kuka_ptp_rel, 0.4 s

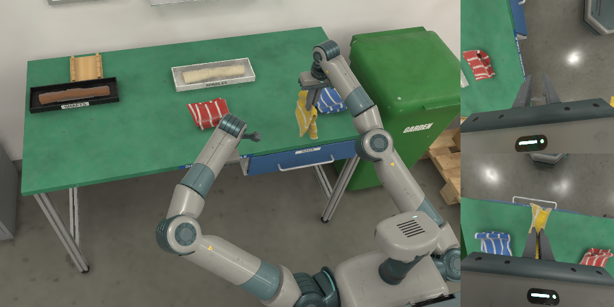R joints 118 -15 -100 6 -70 114 -157, 727 -6 1035, 1 0 -100, 0 100 0, 7. L joints 147 54 -122 102 -66 89 -48, 565 368 1010, 26 0 -97, -97 0 -26, 26. Torso joints 443. Base. Camera -269 605 2195, 58 -18 -80, -24 -97 5

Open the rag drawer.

R: PTP_REL {A1 0.00, A2 -0.03, A3 -0.01, A4 -0.06, A5 -0.01, A6 0.01, A7 -0.04}
R: GRIP(7.1)
